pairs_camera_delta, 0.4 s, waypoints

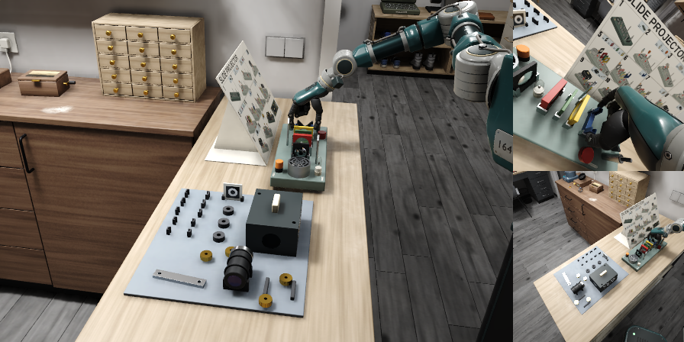R 148 -143 1496, -2 88 47, -99 -8 11, 37, tips 15 11 124, 15 81 125, 6 45 63, -10 42 56, -22 42 51. Base. Camera 695, 2 -87 -49

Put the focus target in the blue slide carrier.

position x=+0 y=+0 z=+0 grip=+6 thumb thumb_x=+0 thumb_y=-4 thumb_z=+0 index index_x=+0 index_y=+5 index_z=+0 middle middle_x=+0 middle_y=-2 middle_z=+8 ring ring_x=+0 ring_y=-1 ring_z=+5 little little_x=+1 little_y=-2 little_z=+5 | base forward=+0 left=+0 turn_left=+0.0
